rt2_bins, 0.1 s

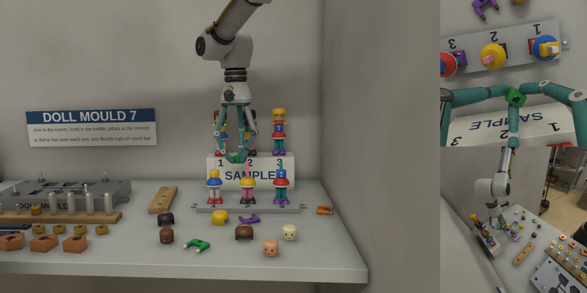R 385 -578 116, -4 1 -100, 84 54 -3, 18, tips 0 -15 199, 14 8 200, -14 8 200. Base. Camera -541 -339 344, 96 -20 -20, -21 -98 -3

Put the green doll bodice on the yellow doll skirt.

0 126 128 131 127 125 96 250 128 128 128 128 128 128 128 128 128 128 128 128
